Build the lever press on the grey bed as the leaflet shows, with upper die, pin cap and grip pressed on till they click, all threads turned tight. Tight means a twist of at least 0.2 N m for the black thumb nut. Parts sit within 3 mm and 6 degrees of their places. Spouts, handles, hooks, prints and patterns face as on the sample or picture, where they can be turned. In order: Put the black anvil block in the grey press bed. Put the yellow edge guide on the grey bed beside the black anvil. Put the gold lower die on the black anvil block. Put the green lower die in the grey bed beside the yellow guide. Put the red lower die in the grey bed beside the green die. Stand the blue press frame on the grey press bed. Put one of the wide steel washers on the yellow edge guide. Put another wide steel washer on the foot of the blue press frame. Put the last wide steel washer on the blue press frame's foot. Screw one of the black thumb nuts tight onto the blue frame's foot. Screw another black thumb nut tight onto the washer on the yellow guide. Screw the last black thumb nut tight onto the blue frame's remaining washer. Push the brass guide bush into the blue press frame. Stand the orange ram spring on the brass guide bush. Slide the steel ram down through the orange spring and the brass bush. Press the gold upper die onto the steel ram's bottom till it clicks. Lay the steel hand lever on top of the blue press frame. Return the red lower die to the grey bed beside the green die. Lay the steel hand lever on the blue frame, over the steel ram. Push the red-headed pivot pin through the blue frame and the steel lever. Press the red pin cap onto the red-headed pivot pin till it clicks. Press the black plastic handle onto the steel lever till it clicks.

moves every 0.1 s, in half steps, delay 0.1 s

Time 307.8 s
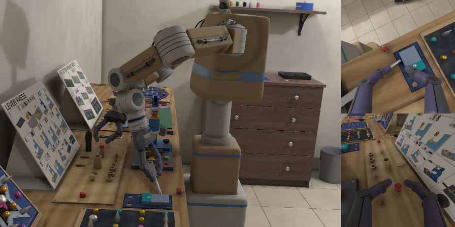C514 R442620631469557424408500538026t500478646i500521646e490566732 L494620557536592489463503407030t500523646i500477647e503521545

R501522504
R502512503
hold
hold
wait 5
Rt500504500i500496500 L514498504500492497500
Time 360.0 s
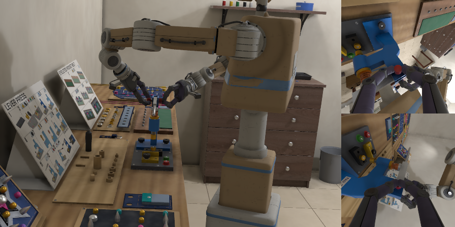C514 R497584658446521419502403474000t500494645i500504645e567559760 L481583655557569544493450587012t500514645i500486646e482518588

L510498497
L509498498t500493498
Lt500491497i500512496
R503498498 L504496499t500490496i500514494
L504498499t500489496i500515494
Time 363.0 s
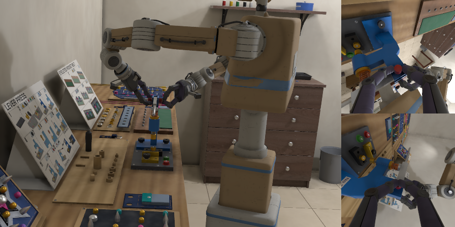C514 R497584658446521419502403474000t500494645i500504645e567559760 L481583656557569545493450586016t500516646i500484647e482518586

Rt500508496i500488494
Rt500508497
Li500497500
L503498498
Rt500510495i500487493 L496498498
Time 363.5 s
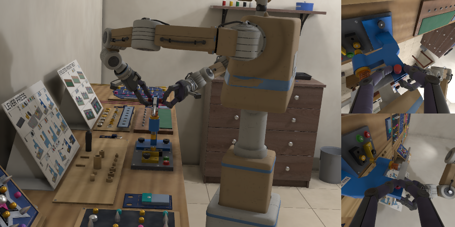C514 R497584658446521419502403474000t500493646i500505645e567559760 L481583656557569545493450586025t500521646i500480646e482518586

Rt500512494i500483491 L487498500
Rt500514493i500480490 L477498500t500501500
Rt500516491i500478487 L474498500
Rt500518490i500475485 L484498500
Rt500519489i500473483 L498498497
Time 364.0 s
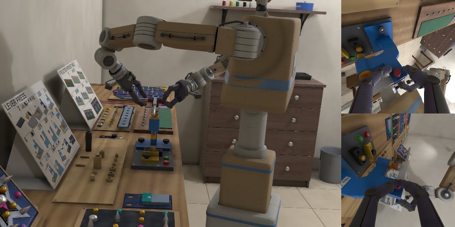C514 R497584658446521419502403474000t500494645i500505645e567559760 L476583656557569544493450587027t500522646i500478646e484516594

Rt500512493i500481489
Rt500517491i500475485
Rt500519490i500473483 Lt500495500i500504500
hold
Rt500519489 Lt500495500i500504500
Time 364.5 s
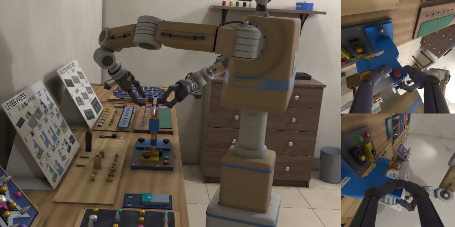C514 R497584658446521419502403474000t500494645i500505645e567559760 L476583656557569544493450586022t500518646i500480646e484516594

Lt500495500i500505500
Lt500495500
Rt500513493i500481489 Lt500495500i500504500
Rt500506497i500490495 Lt500495500i500505500
Rt500499499i500500499 Lt500495500
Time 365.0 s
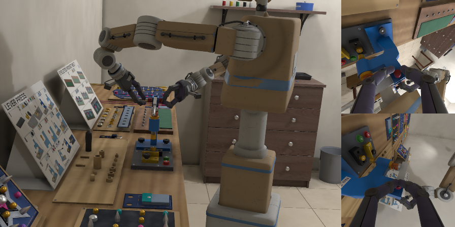C514 R497584658446521419502403474000t500494645i500505645e567559760 L476583656557569544493450587009t500511646i500486646e484516594

Rt500499499 Lt500495500i500505500
Lt500495500i500505500
Li500505500
Li500505500
Li500502499
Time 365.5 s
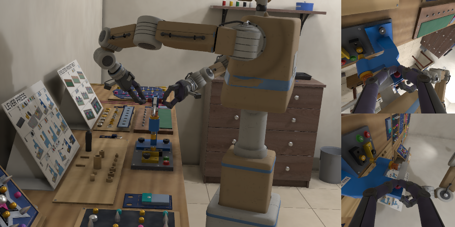C514 R497584658446521419502403474000t500492645i500506645e567559760 L476583656557569544493450587000t500506646i500491647e484516594

Rt500508496i500488494 L512498499t500488494i500516492
Rt500516492i500478487 L517498499t500493497i500509496
Rt500516492i500477487 L516496498t500496498i500505498
Rt500509496i500487494
Rt500501499i500497499 Lt500497499i500505498
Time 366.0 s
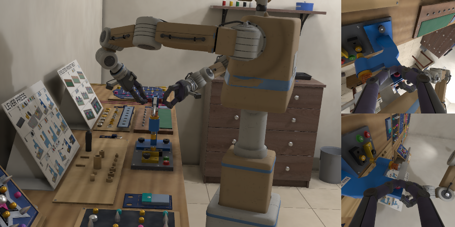C514 R497584658446521419502403474000t500494644i500505644e567559760 L477583656557569545493450587000t500505646i500492647e483516591

Rt500498501i500501501
Rt500498500 Li500504498
R499498498 L509498498t500497498
R495498497t500502499i500498499 L513498497
R490498497t500510495i500486492 L516498498
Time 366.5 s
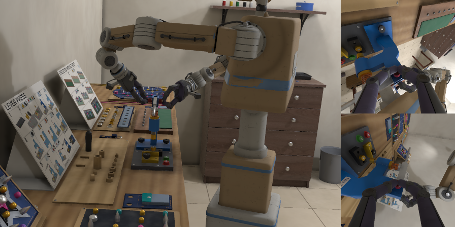C514 R497584658446521418502403474000t500491644i500506645e567559760 L478583656556570545493450586000t500505646i500493646e483517591

R486498498t500517490i500477485 L519498498t500494497i500509497
Rt500513493i500482490 L518498501t500479488i500529483
Rt500510496i500487495 Lt500467476i500543464
R488494501t500517491i500478487 L516496500t500464471i500547457
Rt500518491i500477487 Lt500465472
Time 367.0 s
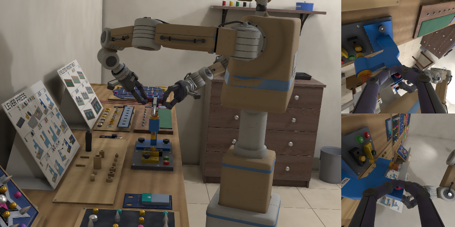C514 R496584657447521418501403474000t500492644i500503643e566559760 L478584656556570545493450587000t500504645i500494645e483517589

Rt500519491 Lt500465473i500547458
R486494501i500476487 L518496501
R481494502t500519490 L523496500
R477494500 L526496500
R473494501 L530498502
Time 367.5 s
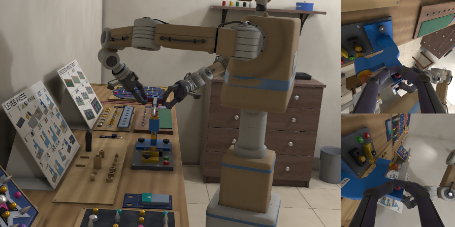C514 R496584657448521417501403474000t500493644i500503643e566559760 L478584656555570545493450586000t500503644i500494645e483517588

Rt500520490i500475487 L531498501
hold
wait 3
R471496502
R470496501 L532498502
R468496502
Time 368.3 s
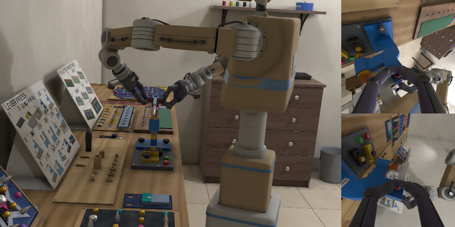C514 R496584657448521417501403475000t500493645i500503642e566559760 L478584656554571545493450586000t500503644i500494645e482517587

hold
hold
R470496501 L531498501
R474496503 L527496502
R478496502 L523496500
R482494504 L518496501
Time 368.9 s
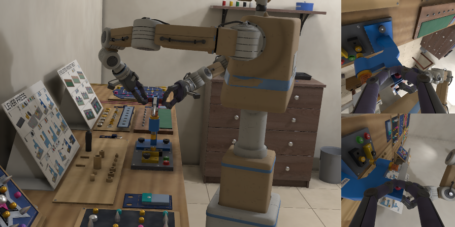C514 R496584657448521417501403474000t500493645i500503643e566559760 L478584656555571545493450586000t500503644i500494645e483517588

R487494503 L516496500
R491494502 L510496500
R494494502 L507494499
Ri500475485
hold
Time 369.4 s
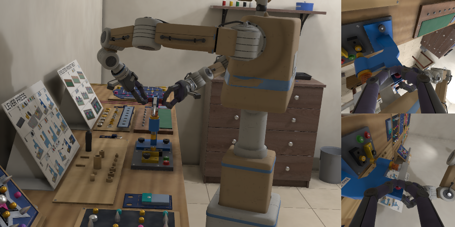C514 R497584657447521418501403474000t500493645i500503644e566559760 L478584656556570545493450587000t500503644i500494645e483517590

hold
R490496500 L510496500
R487496500 L513496500
R484496500 L517496499
R480494500 L520496500
R477496500 L524496501
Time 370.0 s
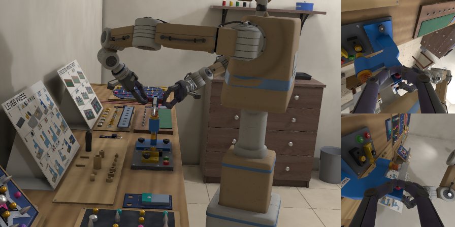C514 R496584657447521418502403474000t500493645i500503643e566559760 L478584656555570545493450587000t500503644i500494645e483517589

R474496500 L528496501
R473496501 L531498501
Ri500476486
hold
hold
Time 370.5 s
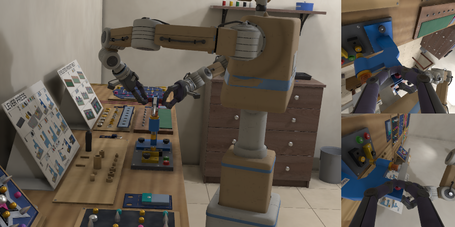C514 R496584657448521417501403475000t500493645i500502643e566559760 L478584656554571545493450586000t500503644i500494645e482517587

L528496501
R478496502 L526496500
R484496502 L521496501
R488496504 L518496501
R492496503 L514496499
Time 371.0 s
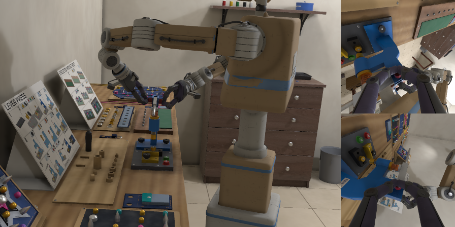C514 R496584657447521418501403474000t500493645i500503643e566559760 L478584656555570545493450586000t500503644i500494645e483517588

R497494502 L510496500
R500494503 L507496499
Ri500475485 L503494500
L502494499
hold
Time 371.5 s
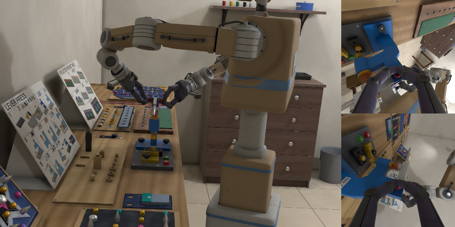C514 R497584658446521418502403474000t500493645i500503644e567559760 L478583656557569544493450587000t500503644i500494645e483517590

L503498498
hold
hold
Rt500517491i500477487 Lt500468476i500545461
Rt500500498i500496497 Lt500484488i500529480
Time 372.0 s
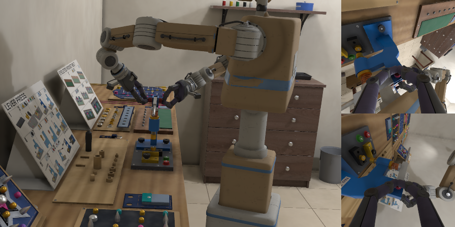C514 R497584658446521418502403474000t500493645i500503644e567559760 L478583656557569544493450587000t500503644i500494645e483516591

R502498499t500476501i500525503 Lt500509499i500499497
Rt500469501i500539502 Lt500522502i500481502
Rt500468501i500540503 Lt500521502i500479503
Ri500528500 Lt500515502
Ri500511500 Lt500505500i500492501
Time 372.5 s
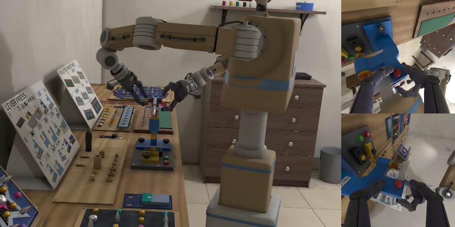C514 R496584658446521419502403474066t500459646i500541647e567559760 L478583656557569544493450587032t500525646i500477647e483516591

Ri500502500
R509496498 L499498498t500499500
R522496498 L483498498501498502500
R543498499 L469488499502498509500i500501500e509492531
R567498501 L460466501503498520500
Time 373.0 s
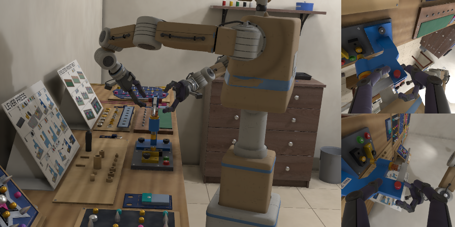C514 R500584658446521419502403474070t500456646i500544647e569560761 L474583656555570545493450586034t500525646i500475647e484516594

R581498500 L452452497504496535500
R587498498e549502520 L438454483506494549500
R576498496 L427470469504494560500
R554498498 L415490460502494570500
R532496498 L415512463498496575500
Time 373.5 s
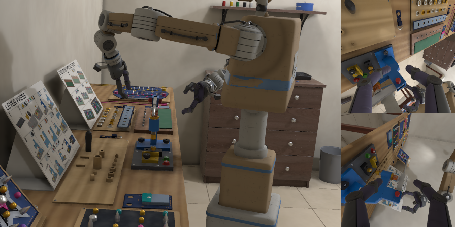C514 R518584658446521419502404474070t500456646i500544647e580561765 L458575653524584549510448585033t500525646i500475647e482509582

R514498499 L417530469493496579500
L425542475492496580500
L432556482492496580500
L442568487491494579500
L451582496487492577500
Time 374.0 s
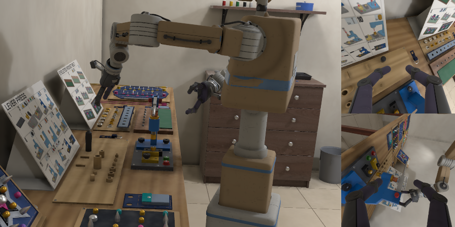C514 R520584658446521419502403474070t500456646i500544647e583561766 L435587646458580543538473588033t500525646i500476647e482516566

L462594500486492572500
L477592500487492558500
L490582497489494541500
L499556498495496522500
L503530500
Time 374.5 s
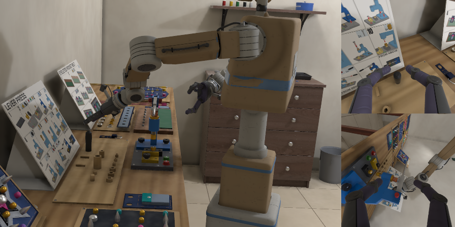C514 R520584658446521419502403474070t500456646i500544647e582561766 L427607646425558532539500592033t500525646i500476647e483532574

L503516500
hold
hold
L502498499
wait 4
R502500496 L502496499
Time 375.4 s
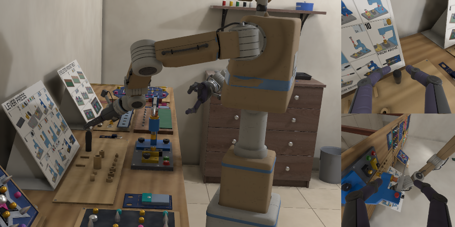C514 R520584658446521419502403474070t500456646i500544647e582561766 L427610646425558532539500592033t500525646i500476647e483534575

L500496500
hold
hold
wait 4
L501510494500500503500
L501524492
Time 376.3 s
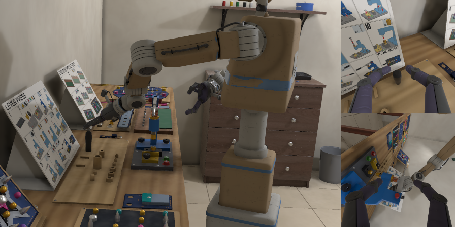C514 R520584658446521419502403474070t500456646i500544647e582561765 L427609646425557532539500592033t500525646i500476647e483534575

L502536493
L502536496
L502528499
L502518499
R503498498 L503508498
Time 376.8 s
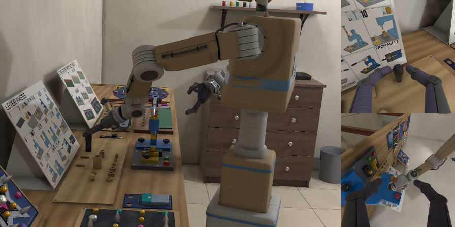C514 R520584658446521419502403474070t500456646i500544647e582561765 L427618645424557532539500592033t500525646i500476647e484538577

hold
L502498499
hold
Lt500494500i500507500
Lt500496499i500506498
Lt500484494i500524490
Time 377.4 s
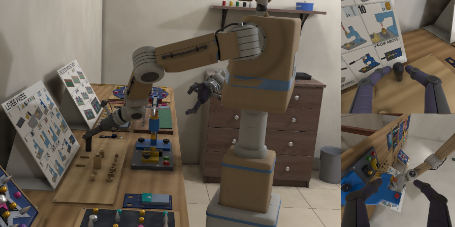C514 R521584658446521419502403474070t500456646i500544647e582561765 L427619645424557532539500592025t500521646i500480647e484539578

Lt500496500i500505500
Lt500494499i500508498
Lt500480492i500528487
Lt500467480i500546467
Lt500464477i500548463
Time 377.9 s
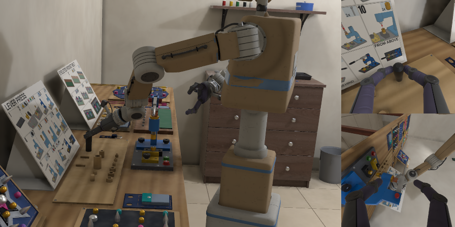C514 R521584658446521419502403474070t500456646i500544647e582561765 L427619645424557532539500592018t500518645i500484645e484539578

L502494499t500464477i500549462
L502480499
L502464499t500465479
L502452499
L503446498
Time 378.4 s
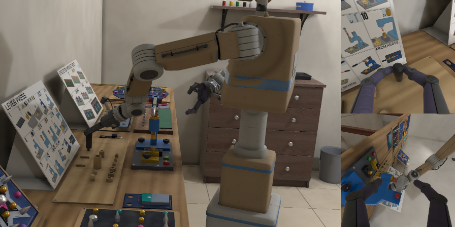C514 R520584658446521419502403474070t500456646i500544647e582561765 L427613645424557532539500592017t500517644i500483645e483536576

L505440496502500499500
L505432491505498493500
L514416476520490477500
L525406460535484460500
L535408444540478448500
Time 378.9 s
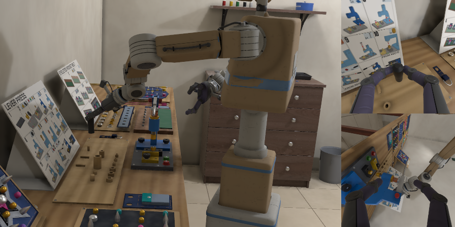C514 R520584658446521418502403474070t500456646i500544647e582561765 L430595641431563536532483593017t500517644i500483645e483526563

L543426435538474442500
L545442434534470440500
L545452434533466438500
L543462435529466439500
L543470435525464437500
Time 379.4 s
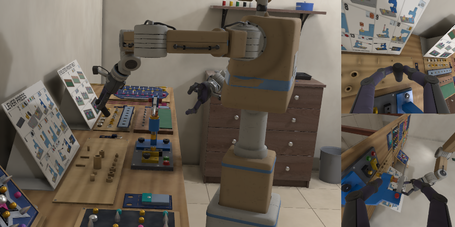C514 R520584658446521419502403474070t500456646i500544647e582561765 L440582627454578543495450586017t500517644i500483645e487518547

L545474437523462436500
L544478440520460435500
L544482440519460437500
L543484441516462436500
L544488440515462435500e520494477
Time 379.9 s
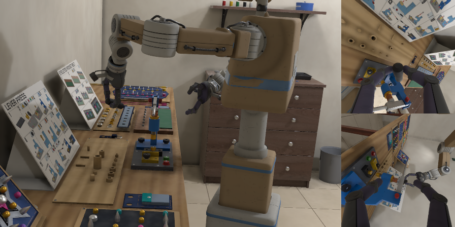C514 R520584658446521419502403474070t500456646i500544647e582561765 L451577611484586548441452565017t500517644i500483645e494515534

L545490441512462434500e515496478
L547494440509462434500e514500482
L547496440506464434500e509500488
L550500438504464431500e507492492
L555502437501466430500e506482498
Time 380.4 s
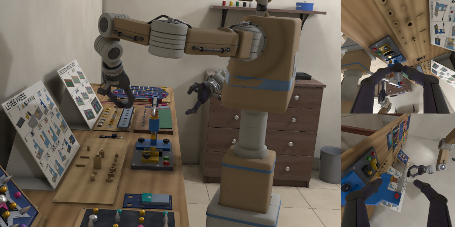C514 R520584658446521419502403474070t500456646i500544647e582561765 L463575595515582556407492536017t500517644i500483645e499515528

L558508434497470431500e499478506
L560512435491472431500e489484511
L564516439488476436500e488486520
L567522442485480438500e480488523
L564524455485484448500e483496521
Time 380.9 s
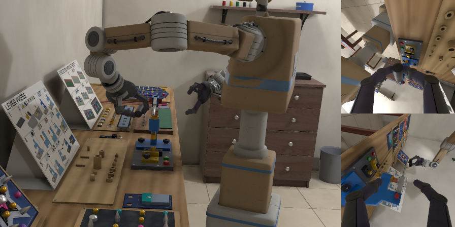C514 R520584657446521419502403474070t500456646i500544647e582561765 L481579577547565560416554508017t500517644i500483645e499510528

L551524475486490463500e485502517
L538518496490496475500e487502513
L522510508493498485500e489502511
L511502511
L505498506499500498500
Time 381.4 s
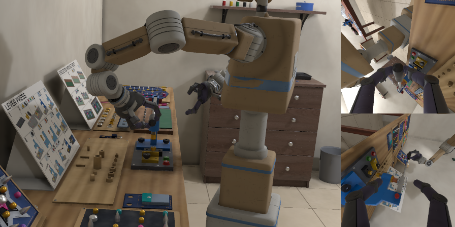C514 R520584658446521419502403474070t500456646i500544647e582561765 L488583575557558558429570499017t500517644i500483645e497511530

L504498502
hold
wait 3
L504496505
hold
hold
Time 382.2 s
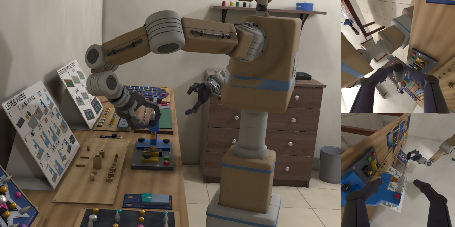C514 R520584657446521419502403474070t500456646i500544647e582561765 L489583576557558558429571499017t500517644i500483645e497511530

L504498502
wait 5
L504496505
L503498508
L503498513
L503498513
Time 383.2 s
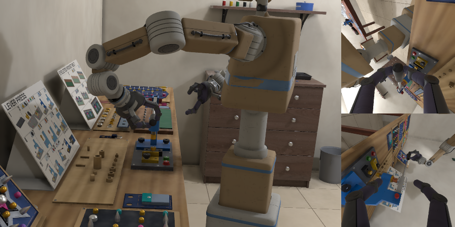C514 R520584657446521419502403474070t500456646i500544647e582561765 L489583576557558558429571499017t500517644i500483645e497511530

L503498513
L503498513
L503498513
L503496513503498500500
L503496513
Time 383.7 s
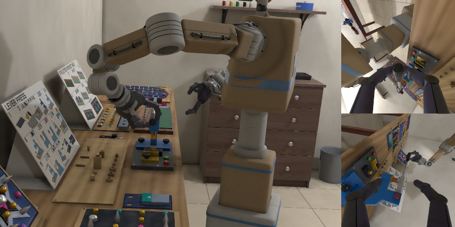C514 R520584658446521419502403474070t500456646i500544647e582561765 L488584580557558558429571499017t500517644i500483645e497512530

L504498512
L503498513
L504496515
L504496515
L503496513
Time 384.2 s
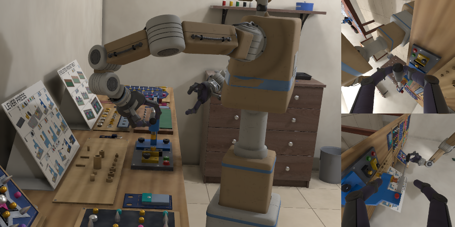C514 R520584658446521419502403474070t500456646i500544647e582561765 L488584583557557559429571499017t500517644i500483645e498514530

L503498513
L503498513
L503498513
L503496513
L503496513
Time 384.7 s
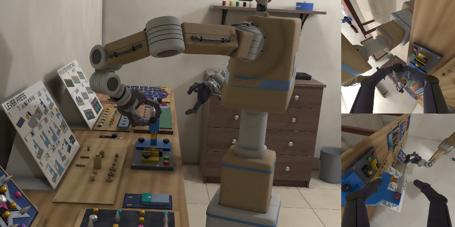C514 R520584658446521419502403474070t500456646i500544647e582561765 L488584586557557559429571499017t500517644i500483645e497514530

L503496513
L503496513
L503496513
L503498513
L504498512
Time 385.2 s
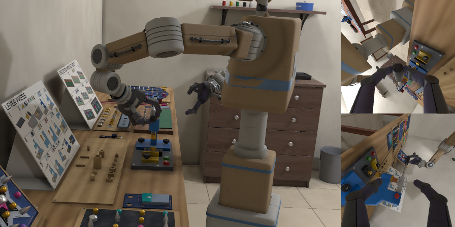C514 R520584658446521419502403474070t500456646i500544647e582561765 L488584589557557559429571499017t500517644i500483645e497515531

L504496512
L503496510
L503498508
L504498505
hold
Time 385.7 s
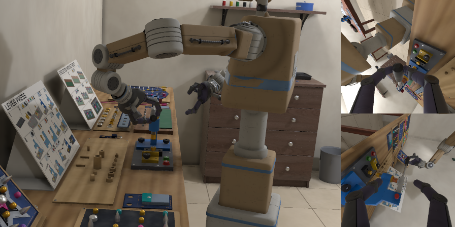C514 R520584657446521419502403474070t500456646i500544647e582561765 L488584591557557559429571499017t500517644i500483645e497515531

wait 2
L505496506
L507496509500498500500
L507496512
L506496518
L505496522
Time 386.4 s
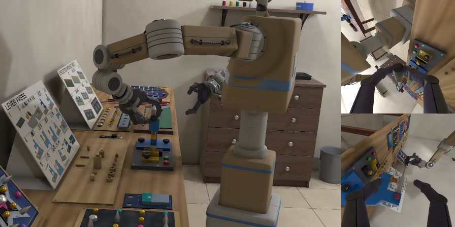C514 R520584657446521419502404474070t500456646i500544647e582561765 L489584591556557560430571498017t500517644i500483645e497516530

L503496526
L501496530
L500494533
L503494536
L504494538
